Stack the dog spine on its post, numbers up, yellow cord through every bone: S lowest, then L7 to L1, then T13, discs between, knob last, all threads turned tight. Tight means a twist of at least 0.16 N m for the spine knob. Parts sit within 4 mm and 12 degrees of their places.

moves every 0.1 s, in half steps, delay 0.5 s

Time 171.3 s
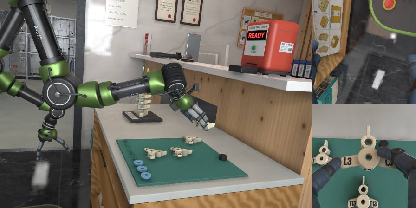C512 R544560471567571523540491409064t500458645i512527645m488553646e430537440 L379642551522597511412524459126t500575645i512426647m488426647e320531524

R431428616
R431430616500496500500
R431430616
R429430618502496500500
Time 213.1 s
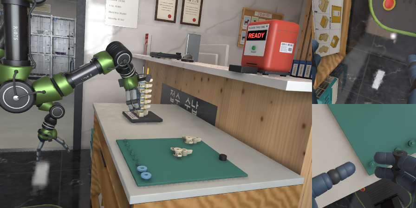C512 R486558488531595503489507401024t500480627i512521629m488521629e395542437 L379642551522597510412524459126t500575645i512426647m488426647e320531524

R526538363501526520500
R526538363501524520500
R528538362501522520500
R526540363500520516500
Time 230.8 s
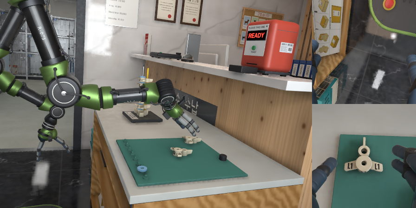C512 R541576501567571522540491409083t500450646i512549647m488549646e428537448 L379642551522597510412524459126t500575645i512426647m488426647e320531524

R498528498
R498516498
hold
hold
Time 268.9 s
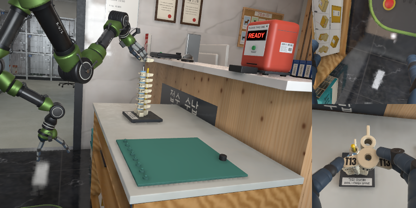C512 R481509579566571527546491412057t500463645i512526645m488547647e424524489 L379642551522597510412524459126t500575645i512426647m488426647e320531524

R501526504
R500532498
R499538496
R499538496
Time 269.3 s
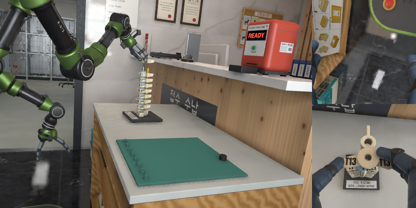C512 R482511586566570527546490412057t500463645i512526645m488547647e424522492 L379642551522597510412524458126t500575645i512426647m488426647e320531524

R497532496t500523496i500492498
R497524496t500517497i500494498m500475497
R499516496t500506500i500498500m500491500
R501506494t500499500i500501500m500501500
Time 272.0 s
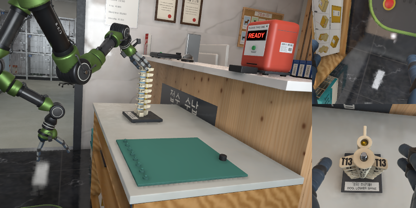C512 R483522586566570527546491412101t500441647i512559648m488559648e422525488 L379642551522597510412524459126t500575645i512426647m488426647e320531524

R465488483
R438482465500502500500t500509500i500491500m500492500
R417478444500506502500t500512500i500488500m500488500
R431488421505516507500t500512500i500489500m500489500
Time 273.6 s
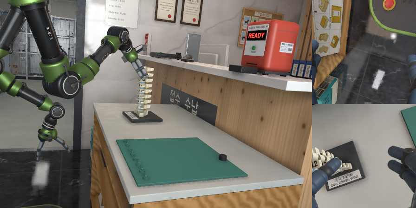C512 R489531551559580512510508401066t500458641i512541643m488541643e418535469 L379642551522597510412524459126t500575645i512426647m488426647e320531524

R595554394513544520500t500505498i500497499m500497499
R595554394513544520500t500512495i500491497m500491497
R593554395513544520500t500502499i500498499m500498499
R593554395513542520500t500506498i500494499m500494499
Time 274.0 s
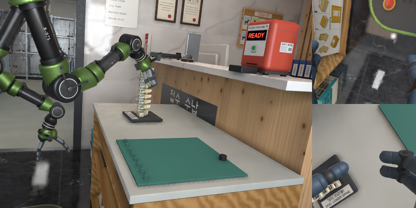C512 R504540535551586505485515402038t500472630i512527631m488527631e420537462 L379642551522597510412524459126t500575645i512426647m488426647e320531524

R593556395513542520500t500495503i500502502m500502502
R593556395513542520500
R595554394513542520500
R595554394511544519500
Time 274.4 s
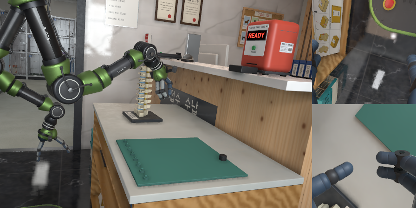C512 R520550518541591501460519410026t500479627i512522629m488523629e424537457 L379642551522597510412524459126t500575645i512426647m488426647e320531524

R595554394511544519500i500501500
R594554397513542518500
R593554395513540518500
R593554395513536516500
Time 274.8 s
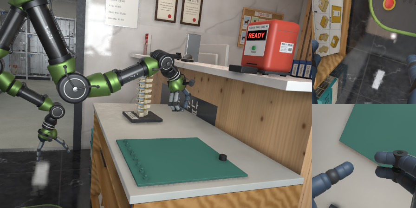C512 R535559502529596500438519423029t500476629i512523630m488523630e432535455 L379642551522597510412524459126t500575645i512426647m488426647e320531524

R593554395510532515500
R583548404505522509500
R567538423503514506500
R548526444
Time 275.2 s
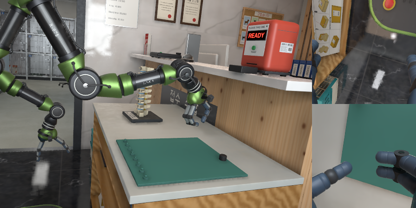C512 R550568485518598501420515442031t500475629i512524631m488524631e443530452 L379642551522597510412524459126t500575645i512426647m488426647e320531524

R531516465
R517508479
hold
hold
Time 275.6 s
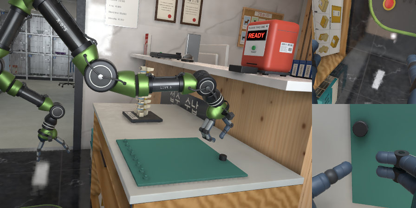C512 R565577469510599504411511456031t500475629i512524631m488524631e456522448 L379642551522597510412524459126t500575645i512426647m488426647e320531524

hold
hold
hold
hold
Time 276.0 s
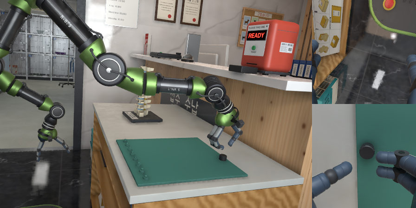C512 R570580463510599504410510458031t500475629i512524631m488524631e463516446 L379642551522597511412524459126t500575645i512426647m488426647e320531524

R497498505
hold
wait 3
R497516496
R499536494
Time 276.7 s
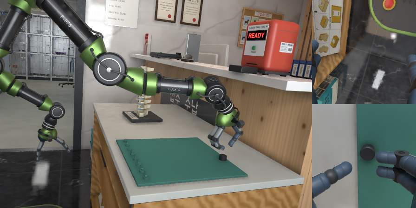C512 R571580463510599503410510458031t500475629i512524631m488524631e464516445 L379642551522597511412524459126t500575645i512426647m488426647e320531524

R499550494
R499550496
R498538498
R498526500
R498514500
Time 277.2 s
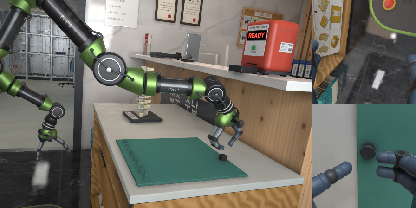C512 R571581464510599503410510458031t500475629i512524631m488524631e464516446 L379642551522597511412524459126t500575645i512426647m488426647e320531524

R498506500
hold
Rt500504500i500496500m500496500
Rt500505500i500495500m500495500
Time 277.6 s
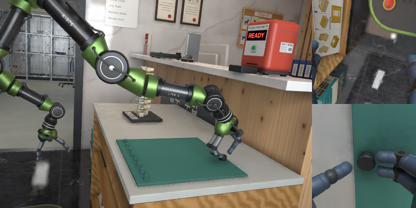C512 R571589463510599503410510458031t500475629i512524631m488524631e466514446 L379642551522597511412524459126t500575645i512426647m488426647e320531524

Ri500495500m500495500
Rt500505500i500495500m500495500
Rt500505500i500495500m500495500
Rt500499500i500495500m500500499
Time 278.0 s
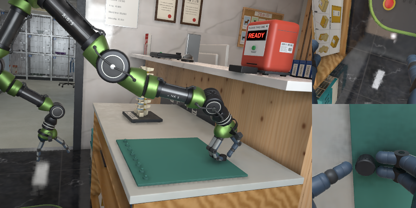C512 R571591463510599503410510458031t500475629i512524631m488524631e466514446 L379642551522597511412524459126t500575645i512426647m488426647e320531524

Ri500495500m500500499
Rt500503498i500499499m500497498
Rt500507497i500499498m500495498
Rt500508497
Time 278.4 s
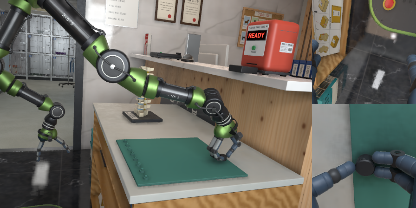C512 R571591463510599503410510458023t500480629i512519631m488520631e466514446 L379642551522597511412524459126t500575645i512426647m488426647e320531524

Ri500497498m500494498
hold
hold
R498486500
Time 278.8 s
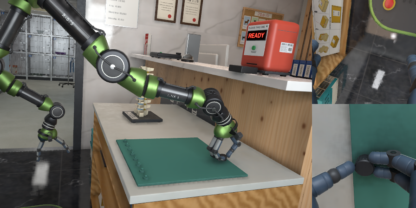C512 R571591463510599503410510458021t500479630i512515631m488519631e466514446 L379642551522597511412524459126t500575645i512426647m488426647e320531524

R496470501m500493497
R493442507500498500500
R486418516500492500500
R472408539500480500500
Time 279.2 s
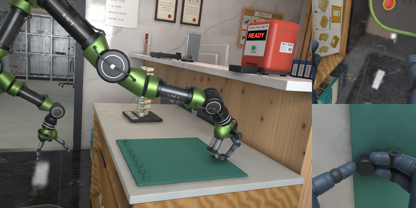C512 R571591463510599503410510458019t500482629i512516630m488519631e466514446 L379642551522597511412524459126t500575645i512426647m488426647e320531524

R455412562500466500500t500506498
R442424582500458500500t500507497i500495498m500492496
R435432591500452500500m500491496
R433436593500450502500t500508497
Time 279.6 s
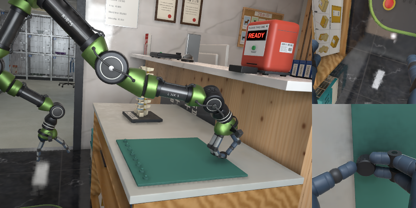C512 R570587463510599503410510458019t500482629i512516630m488519631e465515445 L379642551522597511412524459126t500575645i512426647m488426647e320531524

R432438595500450502500
R432440595500450502500
R432440595500450502500
R434440595502448502500
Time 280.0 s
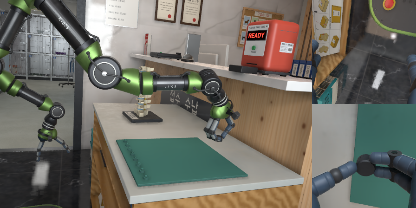C512 R565573471510599505417511445018t500482629i512516630m488519631e459520447 L379642551522597511412524459126t500575645i512426647m488426647e320531524

R434440595502448502500
R434440595500450500500
R434438595500450500500t500507497m500490495
R434438595500450500500
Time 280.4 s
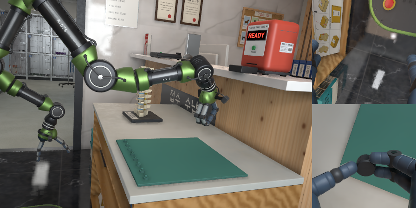C512 R554564486508599507435510425018t500483629i512515630m488519631e455523451 L379642551522597511412524459126t500575645i512426647m488426647e320531524

R433438593500450502500
R432440595500450502500t500505497i500496498m500491495
R432440595500450502500t500506497i500495498m500490495
R434438595500450502500i500496498m500491495
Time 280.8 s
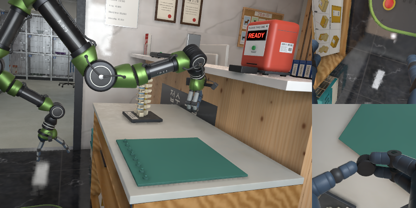C512 R544554501506599509458510410018t500483629i512515630m488519631e453523456 L379642551522597510412524459126t500575645i512426647m488426647e320531524

R433440593500450502500t500505498i500497499m500492496
R433438593502450500500
R433440593502450500500
R433438593502450500500
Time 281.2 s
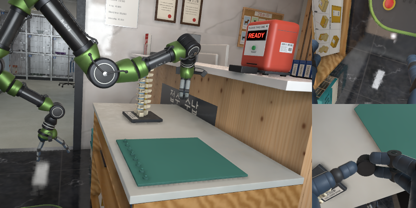C512 R533545517503599510484510402018t500483629i512515630m488519631e454521462 L379642551522597510412524459126t500575645i512426647m488426647e320531524

R433440593500450502500
R431440593500450502500
R431440593500450502500
R432440595500450500500
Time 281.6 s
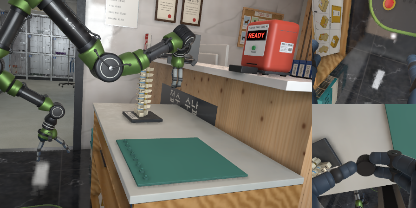C512 R523535532500600510512510401018t500482629i512515630m488519631e456516470 L379642551522597510412524459126t500575645i512426647m488426647e320531524

R430444598500450500500
R427450604500450500500
R422458609500452500500
R420466611500454500500
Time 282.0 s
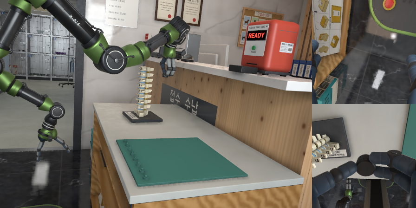C512 R512526547497599510539510408018t500482629i512515630m488519631e457510480 L379642551522597510412524459126t500575645i512426647m488426647e320531524

R421474607500456500500
R433484591502464500500
R446490569502472502500m500491495
R464494544t500504499
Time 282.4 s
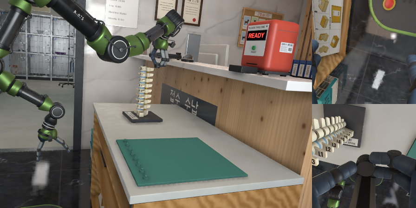C512 R501517563495600508563510423018t500482629i512515630m488519631e457500492 L379642551522597510412524459126t500575645i512426647m488426647e320531524

R478496526502490500500
hold
R495498505
hold
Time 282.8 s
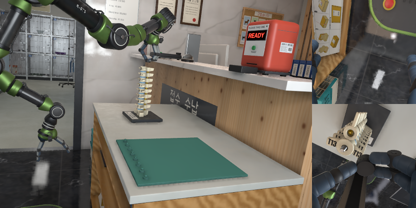C512 R489513580493600506580510440018t500482629i512515630m488519631e454488504 L379642551522597510412524459126t500575645i512426647m488426647e320531524

hold
hold
hold
hold
